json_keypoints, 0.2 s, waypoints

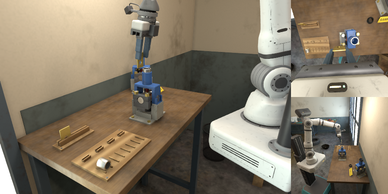R 373 349 286, 16 7 -98, 38 -92 -1, 38. Base. Camera -253 770 407, 77 -53 -36, -57 -82 -2
{"arm": {"points": [353.6, 339.8, 404.1, 361.8, 375.7, 286.2, 384.1, 321.6, 285.8]}, "base": [0.0, 0.0, 0.000]}

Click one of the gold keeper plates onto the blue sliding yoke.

{"arm": {"points": [342.0, 288.5, 394.0, 351.7, 319.2, 275.9, 370.1, 274.3, 275.7]}, "base": [0.1, 0.0, 0.000]}
